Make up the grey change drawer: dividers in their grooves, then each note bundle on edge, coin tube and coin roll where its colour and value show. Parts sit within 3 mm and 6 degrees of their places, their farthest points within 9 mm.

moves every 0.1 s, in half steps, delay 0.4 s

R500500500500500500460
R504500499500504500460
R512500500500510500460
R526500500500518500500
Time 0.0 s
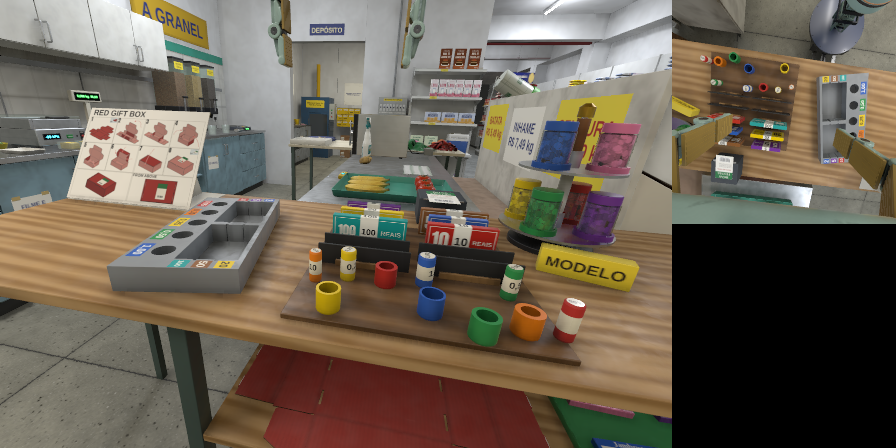C520 R502483381500600500402500520176e429357298

R540500497500528500460
R548500496500534500460
R550502498500538500460
R551502500500538500460
R552500497500536498460
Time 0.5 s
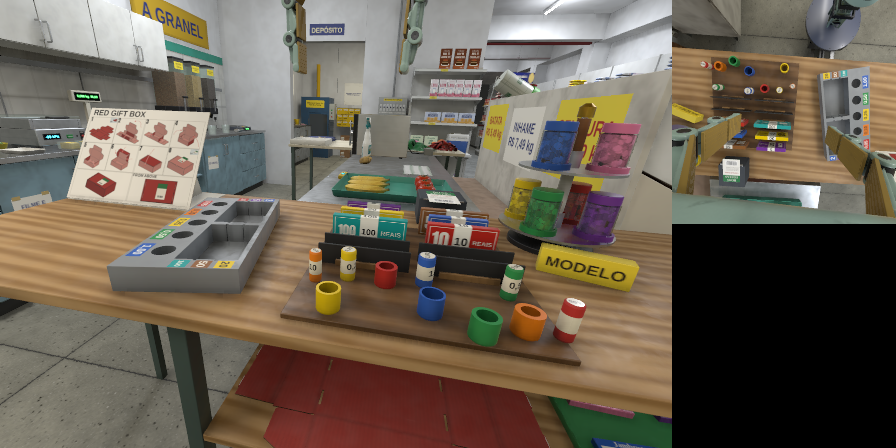C520 R506483381500600500404500529146e431358298

R552500497500536498460
R550502498502538498460
R552508497502538498460
R552518497500538498464
R550538498500536498500
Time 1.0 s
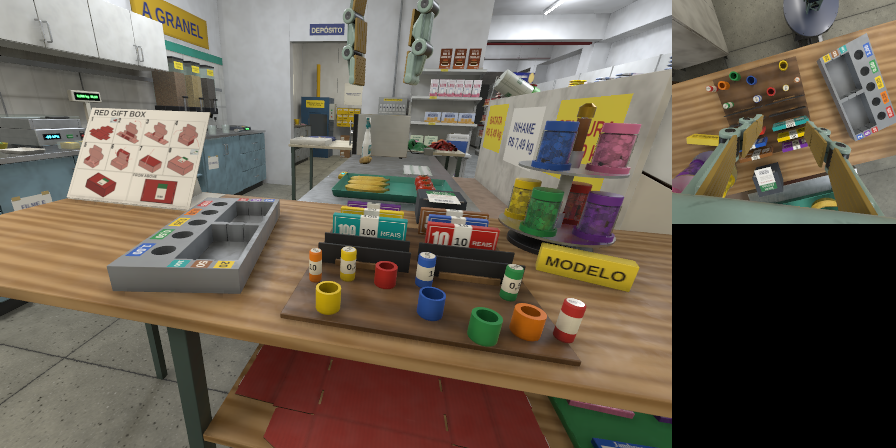C520 R519483380499600500420500559074e439363300

R550560498500536498500
R550576498502538498500
R550586498502538498500
R552588497502536498500
R552590497500536498500
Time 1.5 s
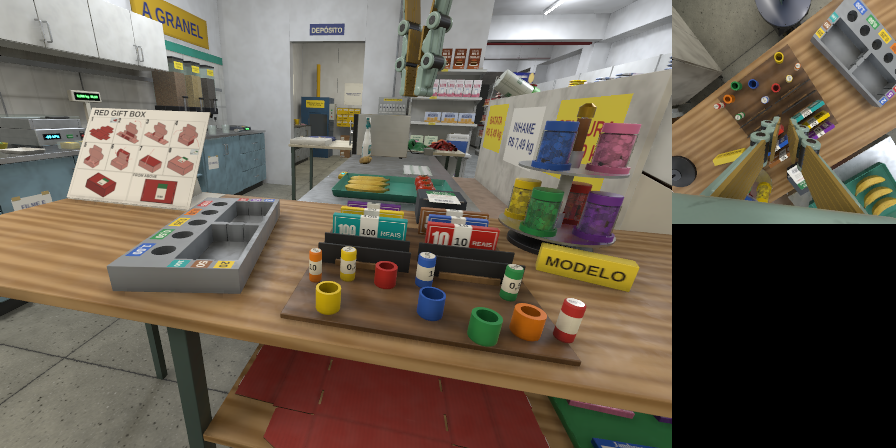C520 R533488379499600500445500583016e448369303

R552590497500538498500
R550588498502538498500
R550588498501538496500
R550590498501536496500
R549588500502534498500
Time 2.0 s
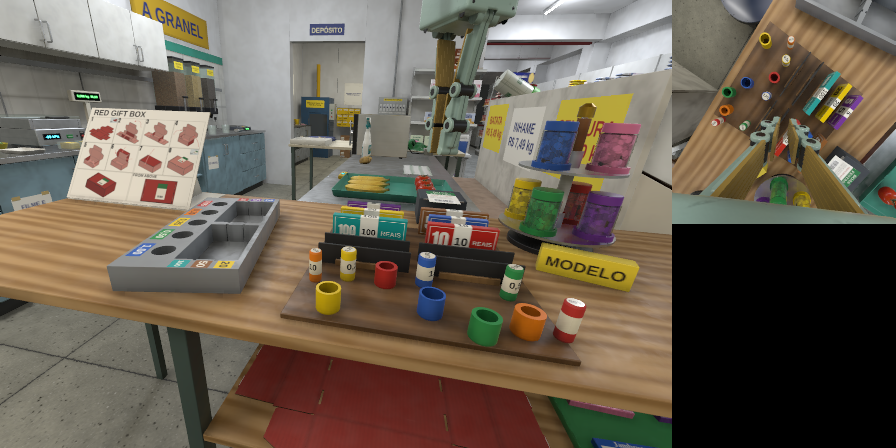C520 R546511378499600499476501597016e462381308

R544582497502532498500
R534564498501524496500
R520542499501516496500
R508520501
hold
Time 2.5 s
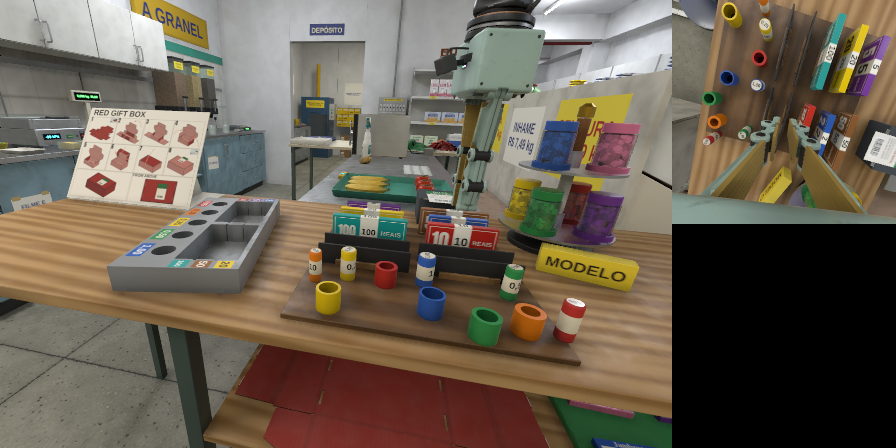C520 R559534378498600499510501600016e475396313

R500500500
hold
R500500500
R498502502
R498508502500502500500
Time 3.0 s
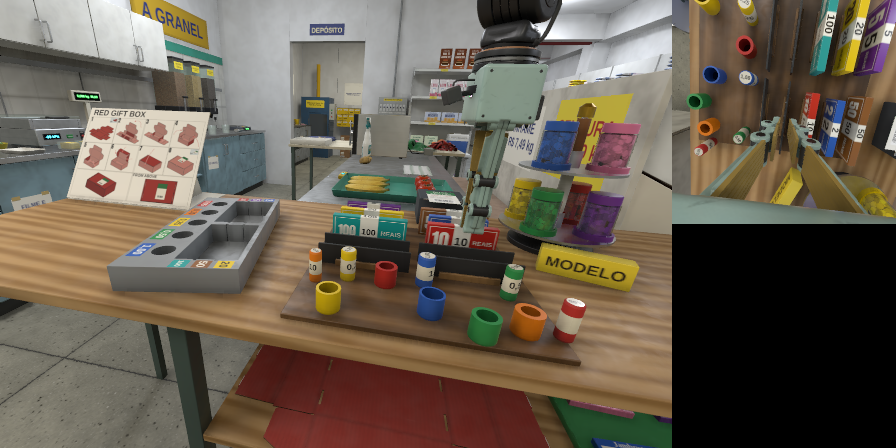C520 R563542378500600500520500598016e480402315

R498526500
R498542500
R500552500
R500550500
R500538500
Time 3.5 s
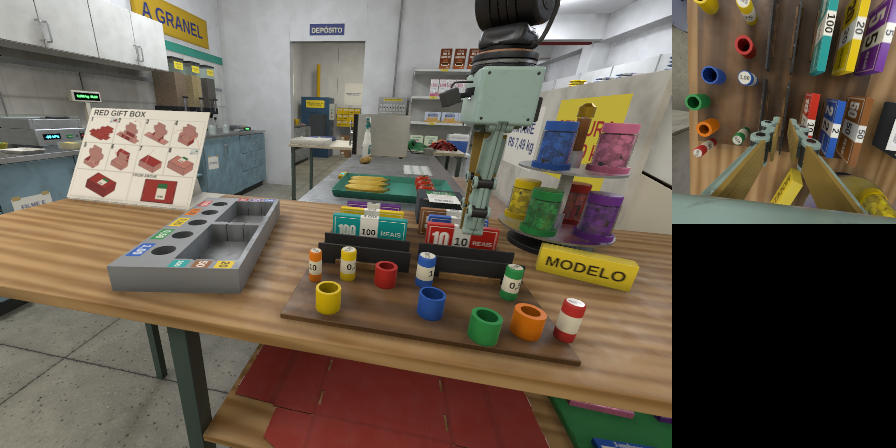C520 R563543378500600500520500598016e480402315

R500524500
R500514500
R500506500
hold
hold
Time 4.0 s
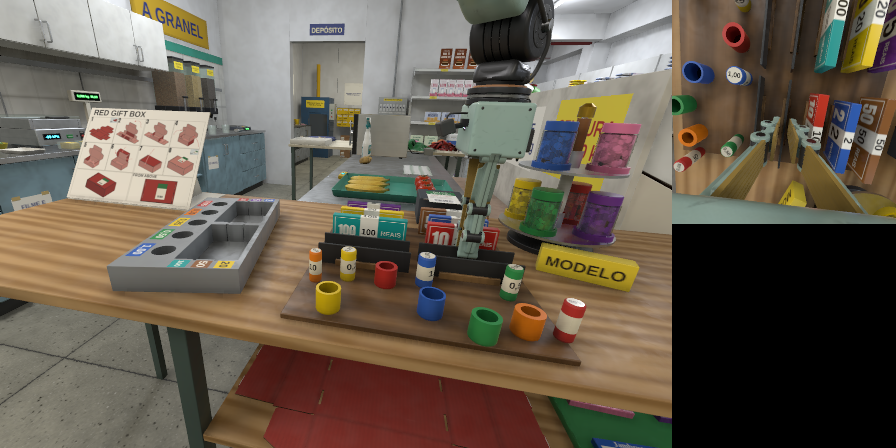C520 R563554378500600500520500598016e483408317

R500500500500500500483
hold
hold
hold
hold
hold
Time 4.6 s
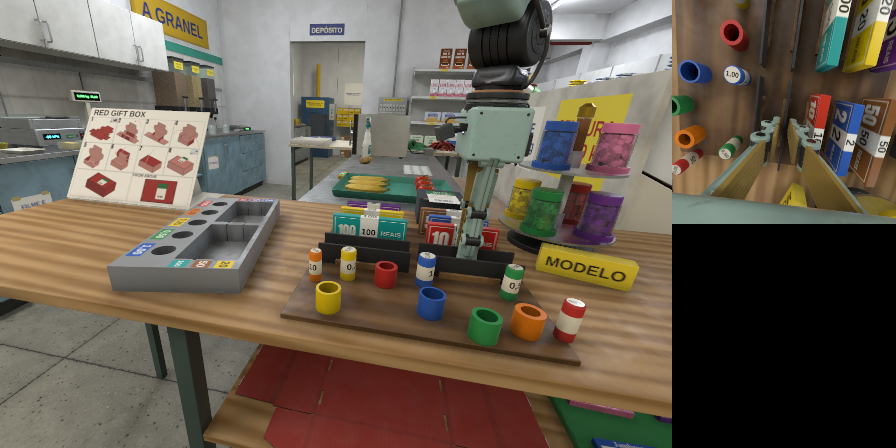C520 R563555378500600500520500598016e483408317

hold
hold
R500488500
R498472500
R494444499500502500500
R486424500500504500500
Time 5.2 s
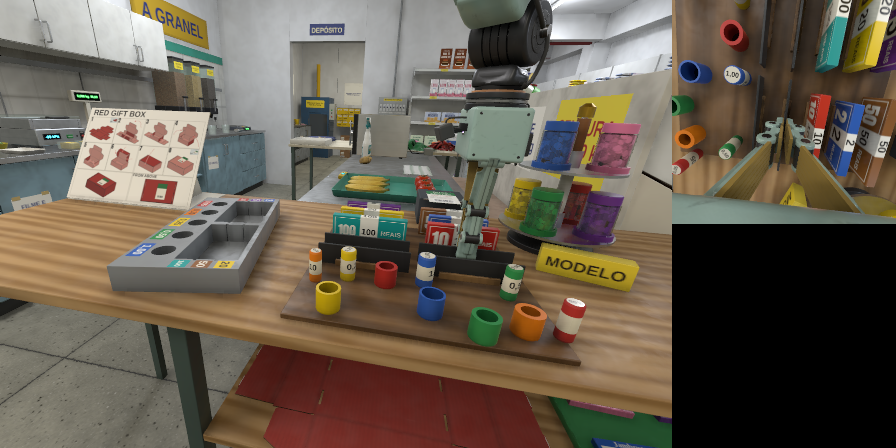C520 R563555378500600500520500598003e483408317

R462412500500512500500
R437420501500522500500
R415444500498530502500
R401466501499534504500
R393488504497538505500
